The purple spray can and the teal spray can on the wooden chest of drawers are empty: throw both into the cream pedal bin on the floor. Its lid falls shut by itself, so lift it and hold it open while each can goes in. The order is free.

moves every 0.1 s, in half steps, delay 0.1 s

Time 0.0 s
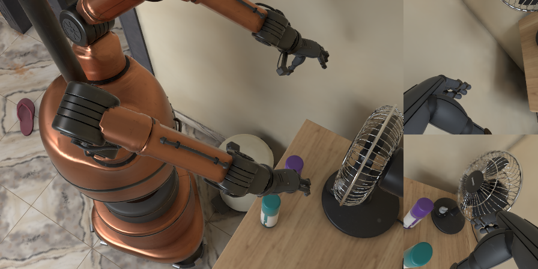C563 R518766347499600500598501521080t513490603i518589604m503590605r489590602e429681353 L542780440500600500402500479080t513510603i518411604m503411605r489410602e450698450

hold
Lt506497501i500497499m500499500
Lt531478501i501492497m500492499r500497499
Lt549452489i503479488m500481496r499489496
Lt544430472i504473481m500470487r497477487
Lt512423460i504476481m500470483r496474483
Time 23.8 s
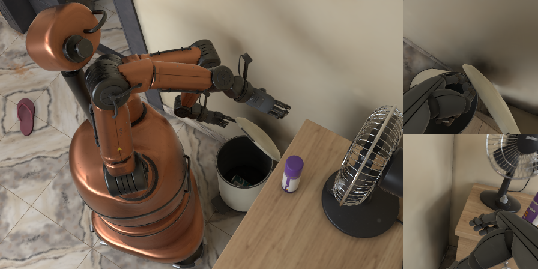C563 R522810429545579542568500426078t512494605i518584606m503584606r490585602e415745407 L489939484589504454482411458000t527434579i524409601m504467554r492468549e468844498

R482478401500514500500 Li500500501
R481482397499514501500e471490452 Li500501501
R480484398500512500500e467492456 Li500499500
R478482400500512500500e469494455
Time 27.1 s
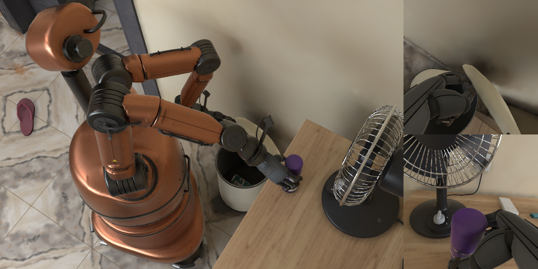C563 R530807376555579528545500411046t513510605i518569606m503568606r490568602e421742391 L489939484589504454482411458000t527434579i524408602m504467554r492468549e468844498

Rt500499499i500500499m500499499r500496500
Rt500508499i500498499m500498499
Rt501516498i499494499m500495499
Rt502521497i499490499m500494499
R500498500m500493499
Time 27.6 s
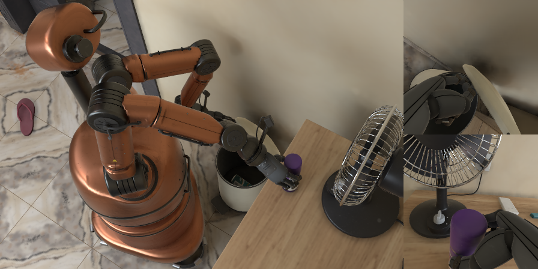C563 R530807376555579528545500411043t513511605i518567605m503567605r490562602e421742391 L489939484589504454482411458000t527434579i524408602m504467554r492468549e468844498

R500492500t501520496i500487498m500490498r500497500
R499486501500502500500e493500496
R490480507500506500500e484500504
R482476513500510500500m501491498r500496499e479500516
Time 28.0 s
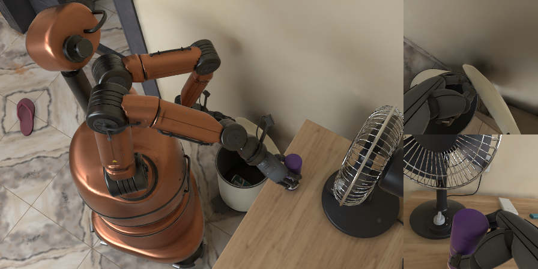C563 R530806376555579527544500410042t513512605i518566605m503566605r490561603e420742391 L489939484589504454482411458000t527434579i524408602m504467554r492468549e468844498

R470478521500518500500e471502536
R462486530500524500500e466508554
R455492537501530501500e466512557 Li501500501
R449496540501534501500e466510545
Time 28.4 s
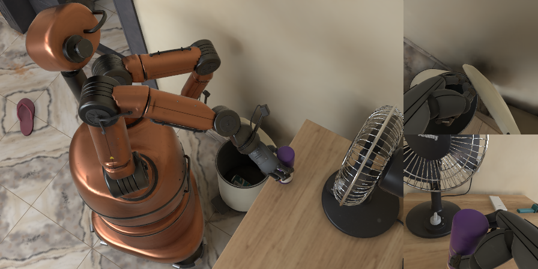C563 R524802381559578520533500406042t513511605i518566605m503566605r489560602e414743398 L489939484589504454482411458000t527434579i524408602m504467554r492468549e468844498

R448498538499534501500e471510536
R446498540499534501500e476508527 Li500502501
R451498541500534500500e483506514 Li500503501
R452498540500532500500e492502506
